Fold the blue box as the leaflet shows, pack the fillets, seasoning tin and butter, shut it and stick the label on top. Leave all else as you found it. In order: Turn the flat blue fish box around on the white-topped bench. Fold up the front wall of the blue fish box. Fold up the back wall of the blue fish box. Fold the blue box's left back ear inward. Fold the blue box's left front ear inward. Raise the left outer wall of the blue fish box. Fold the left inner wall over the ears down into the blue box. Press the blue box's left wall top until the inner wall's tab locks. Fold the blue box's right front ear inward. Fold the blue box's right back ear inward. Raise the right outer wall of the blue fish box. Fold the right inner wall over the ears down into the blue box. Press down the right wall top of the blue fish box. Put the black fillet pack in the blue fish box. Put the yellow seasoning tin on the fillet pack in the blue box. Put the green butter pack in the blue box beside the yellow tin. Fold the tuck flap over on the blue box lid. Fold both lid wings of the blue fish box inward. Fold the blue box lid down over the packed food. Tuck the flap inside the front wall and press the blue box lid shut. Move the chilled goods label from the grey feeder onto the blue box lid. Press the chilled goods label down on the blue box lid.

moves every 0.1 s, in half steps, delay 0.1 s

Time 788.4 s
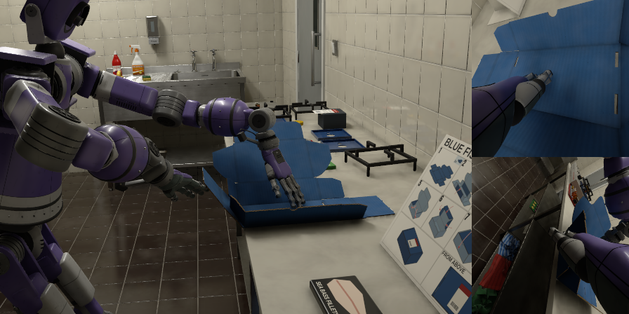C516 R467621540545589492517500599029t555604575i527643597m505653602r483644599e421548455 L519633604475594525431465563030t556396574i527357596m504347602r482355597e447571631

hold
Rt503499501i500499502r500501498
Rt518483510i498492509m500495505r500501498
Rt522455528i497483516m499483514r501491508
Rt503426543i495468523m499467520r503482513
Rt462409542i496475517m499465517r504470517
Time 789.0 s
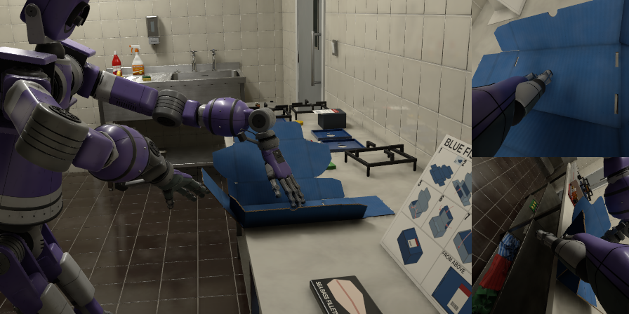C516 R467621540545589492517500599043t575579591i525632609m504643612r484636607e421548455 L519633604475594525431465563030t556396574i527357596m504347602r482355597e447571631

Rt441423524m500470510r503475512
Ri499490505
Rt475478497r501493502
Rt491492498
Rt496497499
